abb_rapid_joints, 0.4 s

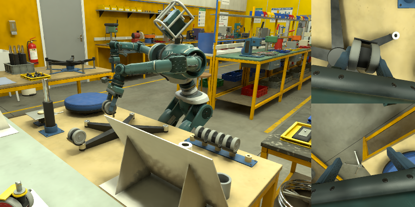R joints -13 96 23 119 -80 96 -149, 342 -398 210, 0 0 -100, 0 100 0, 110. L joints 100 44 -106 94 -103 67 -121, 576 226 143, 39 3 -92, 8 -100 1, 53. Torso joints 290. Base. Camera 903 1439 556, -42 -85 -30, -90 44 1
T_ROB_R: MoveAbsJ [-12.7,96.2,23.4,118.8,-79.6,96.3,-148.6], vmax, fine, tool0;
T_ROB_R: g_MoveTo 110.0;
T_ROB_L: MoveAbsJ [99.9,44.0,-105.6,94.1,-103.1,67.5,-121.1], vmax, fine, tool0;
T_ROB_L: g_MoveTo 53.0;
Set_torso [289.8];
Set_base [0.0,0.0,0.0];

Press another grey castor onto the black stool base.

T_ROB_R: MoveAbsJ [-12.6,96.1,23.4,118.9,-79.6,96.4,-148.6], vmax, fine, tool0;
T_ROB_L: MoveAbsJ [95.3,26.4,-103.3,71.5,-100.8,64.5,-129.2], vmax, fine, tool0;
T_ROB_L: g_MoveTo 43.0;
